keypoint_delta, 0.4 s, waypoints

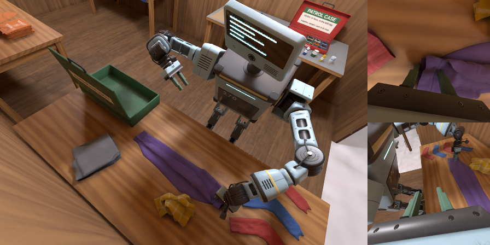R 68 631 693, 67 57 -47, -58 0 -82, 40. L 293 926 186, -6 100 7, -69 -9 71, 47. Base. Camera 941, 9 81 58, 99 -11 0

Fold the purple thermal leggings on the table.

R500500499 L499503501502499499489501510 B500500500
